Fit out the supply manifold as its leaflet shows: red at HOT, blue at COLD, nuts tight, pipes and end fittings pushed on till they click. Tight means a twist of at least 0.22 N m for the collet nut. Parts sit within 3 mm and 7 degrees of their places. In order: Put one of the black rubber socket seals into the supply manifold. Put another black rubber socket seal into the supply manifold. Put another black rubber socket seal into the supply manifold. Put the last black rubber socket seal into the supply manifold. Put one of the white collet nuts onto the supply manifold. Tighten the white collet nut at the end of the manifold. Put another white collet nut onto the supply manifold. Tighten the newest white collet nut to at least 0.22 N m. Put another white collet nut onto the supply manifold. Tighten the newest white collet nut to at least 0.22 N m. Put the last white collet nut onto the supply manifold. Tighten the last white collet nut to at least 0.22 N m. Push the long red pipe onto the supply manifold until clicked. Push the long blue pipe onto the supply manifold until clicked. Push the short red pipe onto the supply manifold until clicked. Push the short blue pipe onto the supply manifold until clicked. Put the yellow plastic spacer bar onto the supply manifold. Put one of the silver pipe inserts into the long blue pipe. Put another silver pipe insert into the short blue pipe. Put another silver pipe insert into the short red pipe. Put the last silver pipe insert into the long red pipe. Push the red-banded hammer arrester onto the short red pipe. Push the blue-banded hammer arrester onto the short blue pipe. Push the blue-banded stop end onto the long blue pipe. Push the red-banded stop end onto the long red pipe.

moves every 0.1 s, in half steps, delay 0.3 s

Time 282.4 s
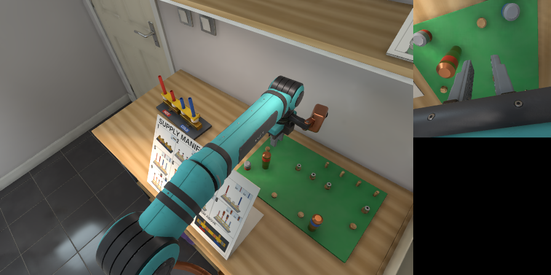C551 R544687380499600500574500568026

R533536471
R512522489
hold
hold
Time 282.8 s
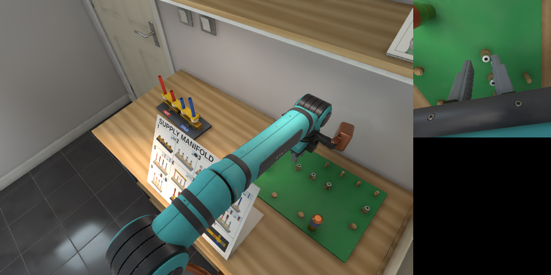C551 R559695367499600500574500568026

R499498499
hold
hold
hold
R497498500
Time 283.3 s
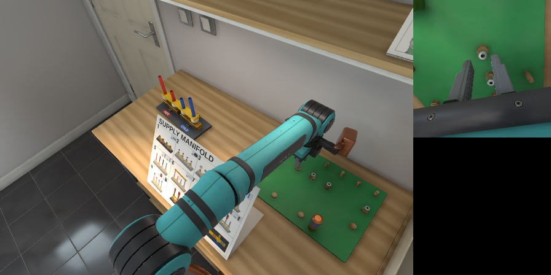C551 R561698366500600500574500568026

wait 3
E498500
E485501
E460503
E427505
E394508
